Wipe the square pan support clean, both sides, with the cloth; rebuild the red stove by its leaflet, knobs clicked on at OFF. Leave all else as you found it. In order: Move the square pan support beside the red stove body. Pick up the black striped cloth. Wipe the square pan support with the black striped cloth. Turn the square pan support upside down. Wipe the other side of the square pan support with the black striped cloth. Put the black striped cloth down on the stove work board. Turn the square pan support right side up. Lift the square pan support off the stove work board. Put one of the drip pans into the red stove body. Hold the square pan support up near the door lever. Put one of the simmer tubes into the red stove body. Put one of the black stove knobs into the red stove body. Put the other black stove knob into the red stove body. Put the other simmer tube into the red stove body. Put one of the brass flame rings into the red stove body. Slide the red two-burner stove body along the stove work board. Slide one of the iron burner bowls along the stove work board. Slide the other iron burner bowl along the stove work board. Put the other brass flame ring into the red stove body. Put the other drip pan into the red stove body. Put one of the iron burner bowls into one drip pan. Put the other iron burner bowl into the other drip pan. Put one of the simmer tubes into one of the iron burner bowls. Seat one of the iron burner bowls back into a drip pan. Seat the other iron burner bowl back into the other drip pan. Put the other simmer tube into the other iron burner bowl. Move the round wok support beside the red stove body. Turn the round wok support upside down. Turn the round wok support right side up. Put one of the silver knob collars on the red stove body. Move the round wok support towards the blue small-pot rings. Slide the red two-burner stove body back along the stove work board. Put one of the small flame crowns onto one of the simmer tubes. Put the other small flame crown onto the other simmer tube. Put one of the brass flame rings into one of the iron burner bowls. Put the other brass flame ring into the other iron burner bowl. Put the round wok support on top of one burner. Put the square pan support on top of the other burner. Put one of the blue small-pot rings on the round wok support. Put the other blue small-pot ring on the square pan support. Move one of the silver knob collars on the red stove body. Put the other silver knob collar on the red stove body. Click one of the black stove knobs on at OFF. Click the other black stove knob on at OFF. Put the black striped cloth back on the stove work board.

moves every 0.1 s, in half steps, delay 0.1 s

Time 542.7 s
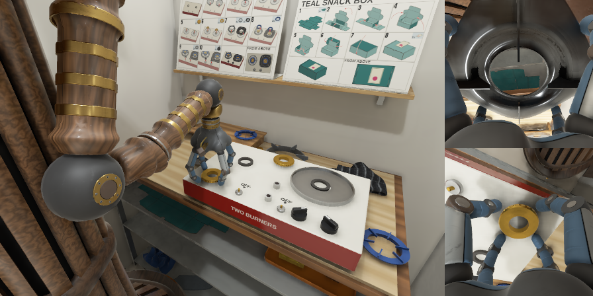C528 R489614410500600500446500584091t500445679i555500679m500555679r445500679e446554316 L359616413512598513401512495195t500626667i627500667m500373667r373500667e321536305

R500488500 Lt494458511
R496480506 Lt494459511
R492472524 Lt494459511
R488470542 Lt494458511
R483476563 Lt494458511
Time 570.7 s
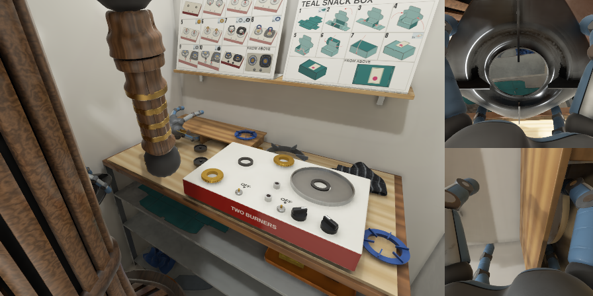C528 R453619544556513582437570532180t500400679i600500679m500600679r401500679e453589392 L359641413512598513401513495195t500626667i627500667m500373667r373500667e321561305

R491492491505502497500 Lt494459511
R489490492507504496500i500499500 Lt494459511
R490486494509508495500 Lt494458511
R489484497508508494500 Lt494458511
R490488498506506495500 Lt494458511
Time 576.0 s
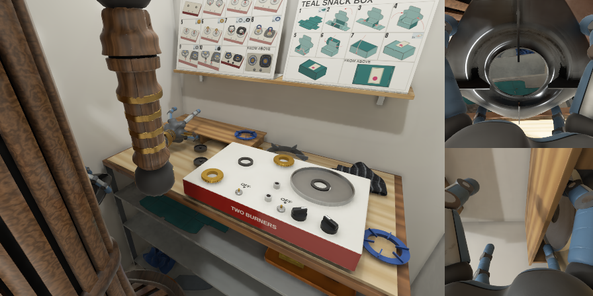C528 R448616538530502595432571520180t500400679i598502680m500600679r401500679e452591373 L359641413512598513401513495195t500626667i627500667m500373667r373500667e321561305

R484514468492488502500i512504496 Lt494458511
R482514469494488501500i512504496m506516495 Lt494459511
R481514472494488501500 Lt494459511
R481514472492488502500i512503496 Lt494458511
R481514472492490502500 Lt494458511
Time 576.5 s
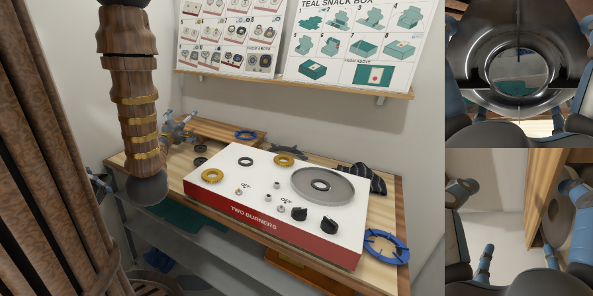C528 R444616532520506598430571510180t500400679i599501679m500599679r401500679e450591364 L359641413512598513401513495195t500626667i627500667m500373667r373500667e321561305

R479514472495492503500i512503496 Lt494458511
R481514476495492503500 Lt494458511
R483514480494494501500m505517494 Lt494458511m501566512
R486514485494496501500m504517494 Lt494458511
R490514489 Lt494458511
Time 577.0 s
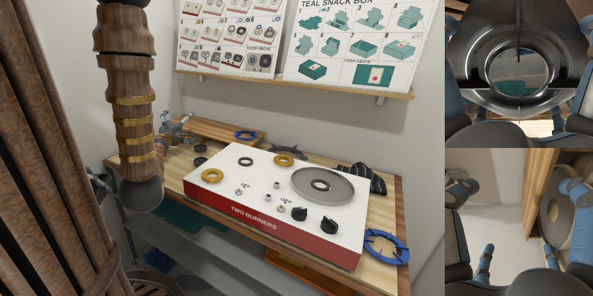C528 R440616527514508599429571505179t500400679i600500679m501598679r401500679e448591358 L359641413512598513401513495195t500626667i627500667m500373667r373500667e321561305

Rm504518493 Lt494459511
Rm503519493 Lt494459511
Ri510504496 Lt494458511
Lt494458511
R496514493 Lt494458511
R498514492496502502500m503520493 Lt494459511
R504514491498506501500 Lt494459511
R511514490497510499500i511504497m503520493 Lt494458511
R516514492497514499500i512503497 Lt494458511r563499512
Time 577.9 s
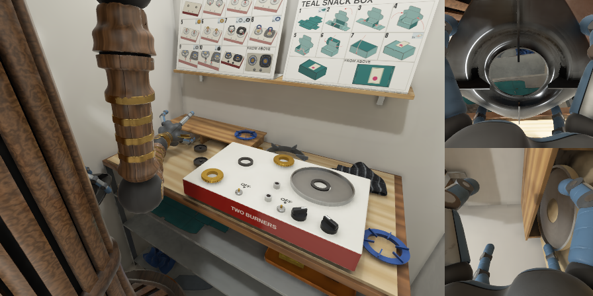C528 R440616526516508598429570506180t500400679i599501678m500600679r401500679e448591357 L359641413512598513401513495195t500626667i627500667m500373667r373500667e321561305

R521512496499518498500 Lt494458511
R522512504499522498500i516500496m506516495 Lt494459511r562499512
R522514513501524497500i517499495m507513495 Lt494459511
R521514519500524496500i517499495m507510496 Lt494458511
R520514526502522495500i517499495m508508497 Lt494458511r563499512
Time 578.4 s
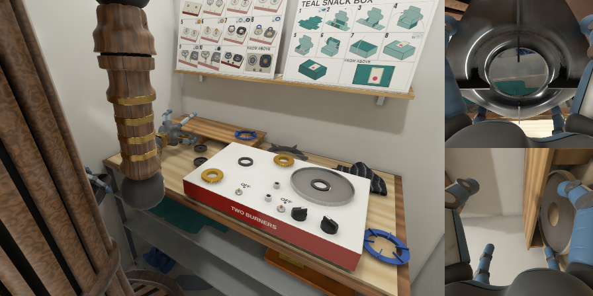C528 R444616527531507595430569518187t500400679i597502680m497607677r401500679e449591362 L358641413512598513401513495195t500626667i627500667m500373667r373500667e321561305

R518514531502522495500m509507497 Lt494458511
R517516534502522495500i516501495m509506498 Lt494459511
R517516534504520494500m509505498 Lt494459511r562499512
R517516534504520494500m509504498 Lt494458511
R516516535504518494500i512506495m509504498 Lt494458511
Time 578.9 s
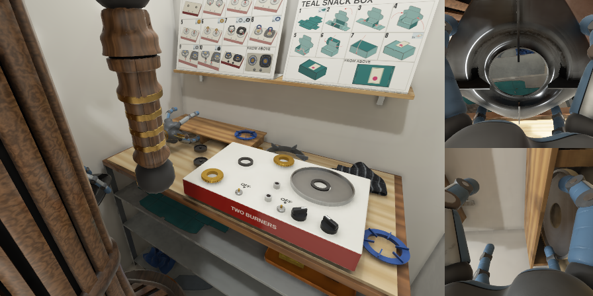C528 R448616534548504588435569532185t500400679i602496678m498605678r401500679e452591378 L358641413512598513401513495195t500626667i627500667m500373667r373500667e321561305

R516516535504516494500i510507496m510504499 Lt494458511r563499512
R516516535504516494500i508508497m509505499 Lt494459511
R516516535504516494500i507508497m509505498 Lt494459511
R516516532504514495500i505509498m509506498 Lt494458511r562499512
R516516528504510495500i504510499m509506498 Lt494458511
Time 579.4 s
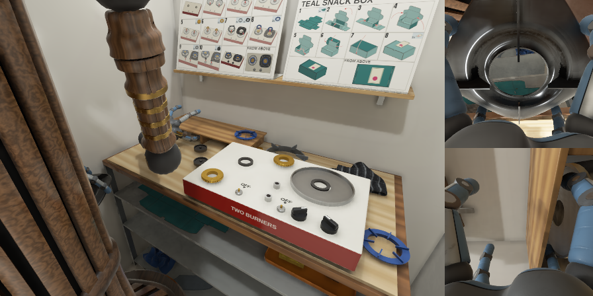C528 R451616542560501580443571542181t500400679i606495677m500600679r401500679e453587396 L358641413512598513401513495195t500626667i627500667m500373667r373500667e321561305

R514516522504508495500i503511499 Lt494458511
R513516516505506497500i501512499 Lt494459511i434499513r563499512
R509516509i500512500m508507497 Lt494459511
R506516504504502498500i500513500 Lt494458511
Ri499514500 Lt494458511
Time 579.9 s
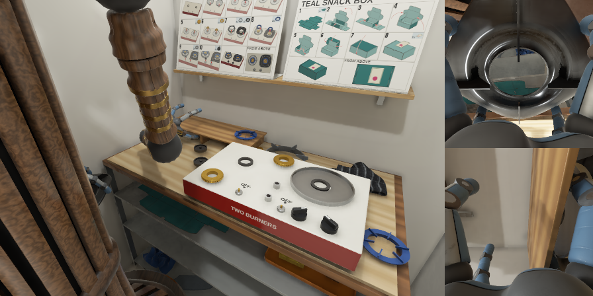C528 R453616547565499576446571546180t500400679i605496677m500600680r401500679e453584406 L358641413512598513401513495195t500626667i627500667m500373667r373500667e321561305

Ri498515500 Lt494458511
Ri498515500m509507497 Lt494459511
R507516501i500515500 Lt494459511
R509514500 Lt494458511
R509512500i506510498 Lt494458511
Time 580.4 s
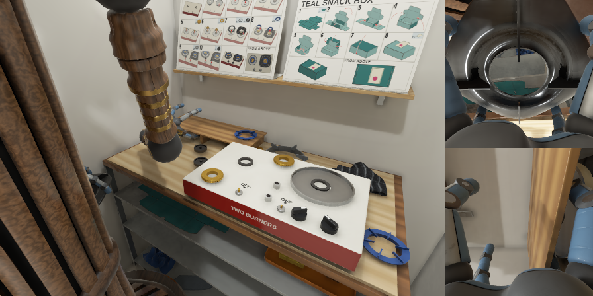C528 R453616547565499576447571546180t500400679i596502680m501599679r401500679e453584406 L358641413512598513401513495195t500626667i627500667m500373667r373500667e321561305

R512510501m507507497 Lt494458511
R513510503i508507497 Lt494459511
R513510504i509506497m505506498 Lt494459511
R513512504i509505497 Lt494458511
R513514504i509500497m504505499 Lt494458511
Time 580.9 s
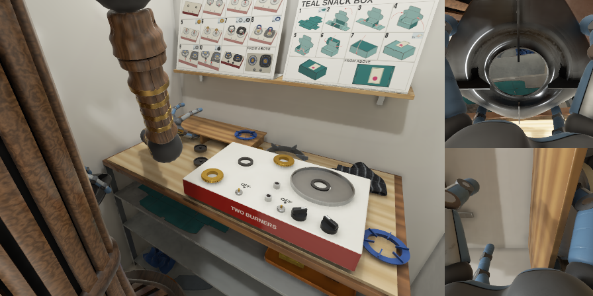C528 R454615548564499577446570546182t500400679i597508680m502601678r401500679e453584406 L358641413512598513401513495195t500626667i627500667m500373667r373500667e321561305

R513518503i509499497m504504499 Lt494458511
Ri509498497 Lt494459511
R513518500i510501496m505504499 Lt494459511
Ri510500496 Lt494458511
Ri511500496 Lt494458511
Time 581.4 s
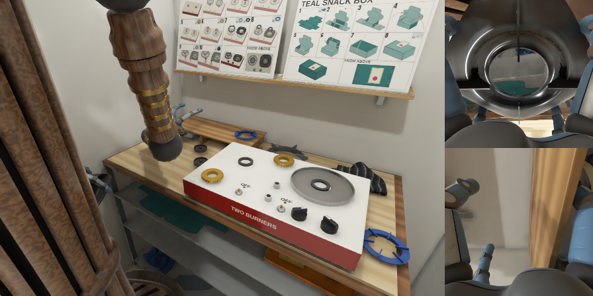C528 R454616549564499577445570546181t500400679i597503680m499600679r401500679e453584407 L358641413512598513401513495195t500626667i627500667m500373667r373500667e321561305

Ri512500496 Lt494458511
Ri513501495m507504498 Lt494459511
R510514497i513501495 Lt494459511
R508514498i514502495 Lt494458511
R507514501 Lt494458511
R504514503i514503495m507506498 Lt494458511
R499514503 Lt494459511
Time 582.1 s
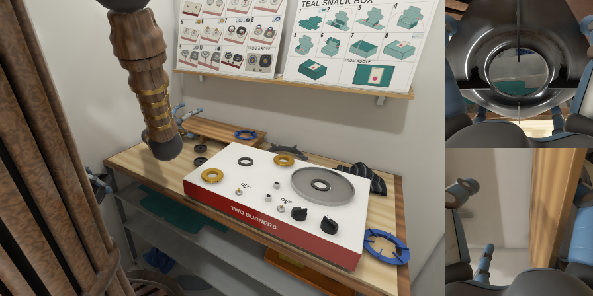C528 R454616550564499577446570546178t500400679i599499679m500598679r401500679e453584407 L358641413512598513401513495195t500626667i627500667m500373667r373500667e321561305

R496514505i513504496m507507498 Lt494459511
R496514505m506508498 Lt494458511
R496512502i509507497m506509498 Lt494458511
R497512499i506508498 Lt494458511r562499512
R498512496502500499500i505508498m506509497 Lt494459511
